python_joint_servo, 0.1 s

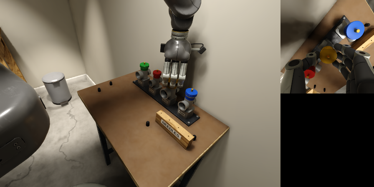R joints -21 54 -40 96 28 54 105, 634 -98 136, 0 -4 -100, -92 -39 2, 47, tips 0 -33 176, 30 28 177, 0 37 179, -30 29 177. Torso joints 887. Camera 118 -279 458, 65 45 -61, 58 -81 3
arm.servo_j([-0.359, 0.935, -0.703, 1.675, 0.484, 0.938, 1.831])
arm.gripper.move(0.047)
arm.move_thumb(0.000, -0.033, 0.176)
arm.move_index(0.030, 0.028, 0.177)
arm.move_middle(0.000, 0.037, 0.179)
arm.move_ring(-0.030, 0.029, 0.177)
torso.move(0.887)

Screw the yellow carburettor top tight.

arm.servo_j([-0.355, 0.931, -0.695, 1.679, 0.479, 0.931, 1.811])
arm.gripper.move(0.033)
arm.move_thumb(0.000, -0.031, 0.175)
arm.move_middle(0.000, 0.035, 0.178)
arm.move_ring(-0.030, 0.029, 0.178)
